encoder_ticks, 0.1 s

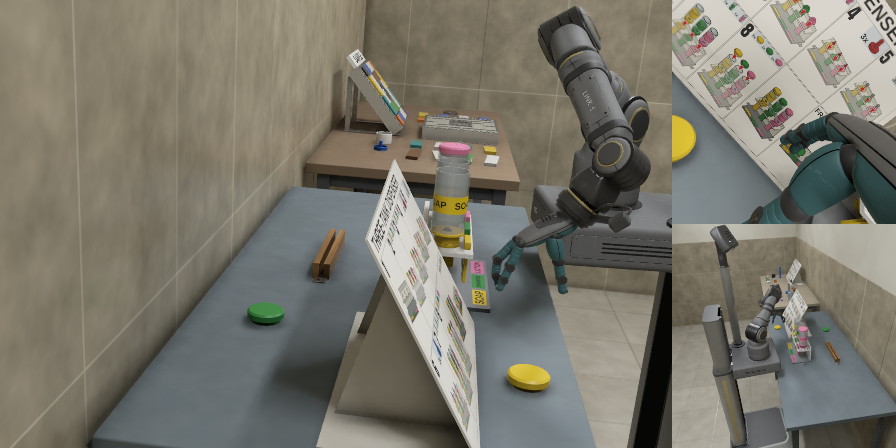R joints -41 49 47 94 -79 71 122, 272 437 114, 0 -1 -100, 100 -4 0, 80, tips 13 -7 104, 20 86 106, 5 86 105. Torso joints 578. Base. Camera 531 1601 539, 3 -96 -29, -100 -5 6
1582,2602,2581,3117,1150,2859,3431,80,13,-7,104,20,86,106,5,86,105,578,0,0,2048

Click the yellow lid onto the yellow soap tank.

1508,2740,2552,2943,1065,2805,3314,80,13,-7,105,20,86,106,5,86,105,578,0,0,2048
